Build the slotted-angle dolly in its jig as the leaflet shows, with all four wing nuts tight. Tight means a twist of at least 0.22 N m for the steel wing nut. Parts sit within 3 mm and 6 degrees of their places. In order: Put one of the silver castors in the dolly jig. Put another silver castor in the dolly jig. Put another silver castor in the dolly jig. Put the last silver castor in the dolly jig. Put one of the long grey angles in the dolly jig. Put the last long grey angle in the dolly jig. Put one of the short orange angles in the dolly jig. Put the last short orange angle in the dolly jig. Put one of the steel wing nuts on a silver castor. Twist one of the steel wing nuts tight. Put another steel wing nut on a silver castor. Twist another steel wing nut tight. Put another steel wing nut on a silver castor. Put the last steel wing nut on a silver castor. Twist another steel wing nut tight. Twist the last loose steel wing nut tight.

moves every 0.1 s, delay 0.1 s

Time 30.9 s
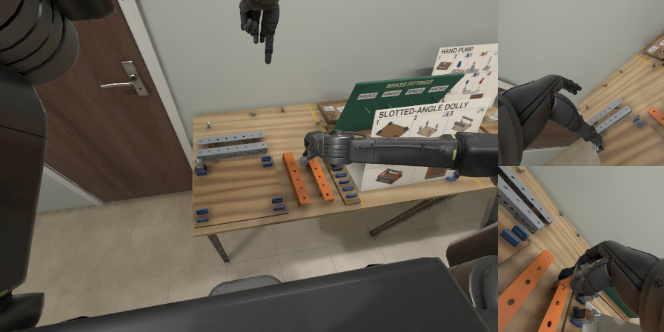C554 R549624357515597519485483597022t513522604i519557605m506557605r492535548l482534543e610555290 L506544360500600500515500401081t513511603i520411604m505410605r491467555l482467550e447509294 E491554

R434501516e448507545
R438502515e450507538
R445505514e452509531
R456512510
R467522507
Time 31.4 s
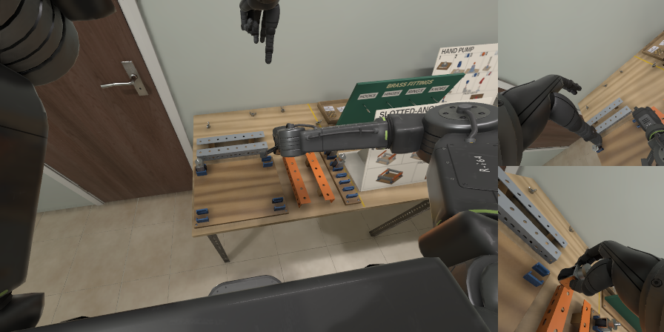C555 R524626364515597519485483597022t513522604i519557605m506557605r492535548l482535543e590558308 L506543360500600500515500401081t513511603i520411604m505410605r491467555l482467550e447508293 E491554

R479527504
R489528502
R496522500
hold
hold
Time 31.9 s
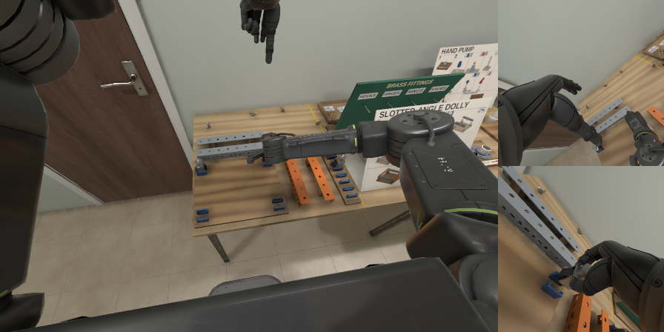C555 R517637365514597519485483597022t513522604i519557605m506557605r492535548l482535543e580565312 L507543360500600500515500401081t513511603i520411604m505410605r491467555l482467550e447508293 E491554

hold
R500499499
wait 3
R499502498499499500500
R499505498
R499507498
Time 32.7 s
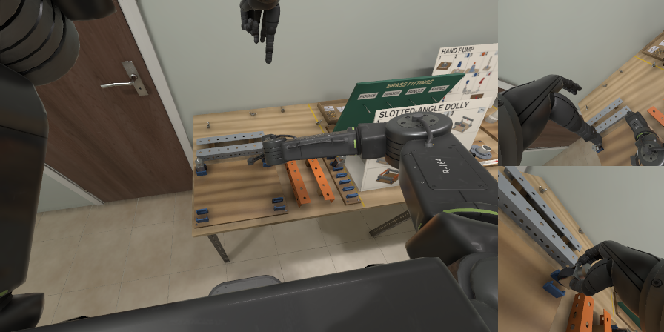C555 R517638365514597519484483597022t513522604i519557605m506557605r492535548l482535543e579566312 L507543360500600500515500401081t513511603i520411604m505410605r491467555l482467550e447508293 E491554

R499508499499499499500
R499508499
R499509499e495503501
R500509498500500500500e495503501
R500509498
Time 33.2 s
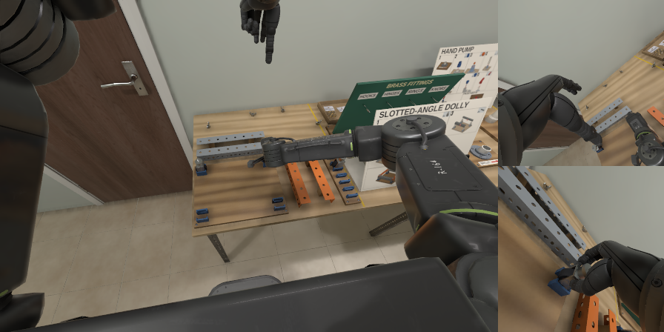C555 R517642365515597518483484597022t513522604i519557605m506557605r492535548l482535543e578568312 L507543360500600500515500401081t513511603i520411604m505410605r491467555l482467550e447509293 E491554

R500506499
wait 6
Rt501509498i500496499m499496499
Rt500499500i500499500m500499500
Ri500501500m500501500
Rt500499500i500502500m500502500
Rt500499500i500503500m500503500
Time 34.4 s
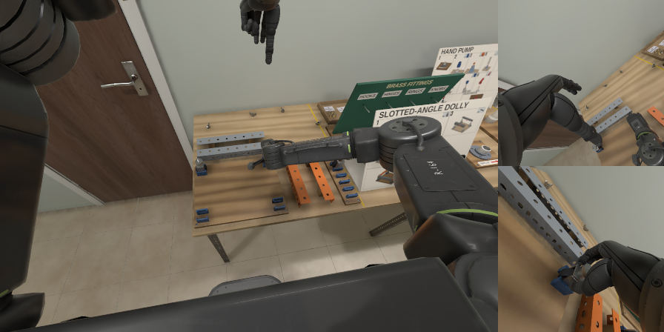C555 R517644365514597518483484597026t513520604i520558606m506558606r492535548l482535543e578569312 L507544360500600500515500401081t513511603i520411604m505410605r491467555l482467550e447509294 E491554

Rt500498500
hold
Rt500499500i500501500
R499493499t500496500i500505500m500504500r500500503l501498502
R499483499r500499503l500499504
R499471499r500498504
R500461499t500498500r500499505l500500502
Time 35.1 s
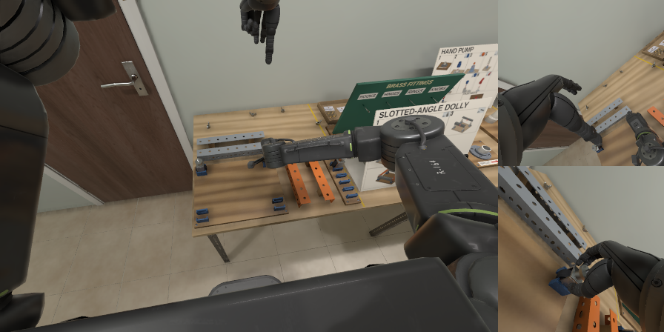C555 R517641365514597518483484597036t513515604i520564606m506564606r492535550l482533545e578568312 L507544360500600500515500401081t513511603i520411604m505410605r491467555l482467550e447509293 E491554

R507459498t500500501i500499499l500500501e514476499
R518462497i500499500m500499500l500500501
R533473496499500500500t500501500r500500502
R548487496498500500500l500500501
R559497495497501499500l500500501e542490474
